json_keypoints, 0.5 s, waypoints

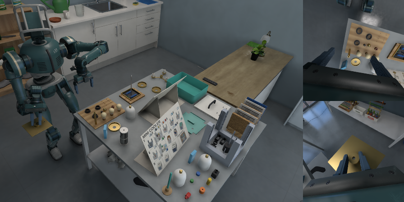R 475 -315 205, 54 -43 -72, -62 -78 0, 31. L 464 54 284, 0 0 -100, 0 100 0, 110. Base. Camera 1564 -577 1193, -48 61 -63, 74 66 8
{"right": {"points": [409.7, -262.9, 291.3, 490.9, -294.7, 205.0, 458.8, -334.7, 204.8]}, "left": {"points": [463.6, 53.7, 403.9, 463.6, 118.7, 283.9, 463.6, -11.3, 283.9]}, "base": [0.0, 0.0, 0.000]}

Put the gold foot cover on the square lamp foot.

{"right": {"points": [409.7, -263.3, 291.5, 481.6, -306.7, 205.1, 468.2, -323.4, 205.1]}, "left": {"points": [463.7, 53.3, 403.8, 463.7, 118.3, 283.8, 463.8, -11.7, 283.8]}, "base": [1.1, 12.4, 0.001]}
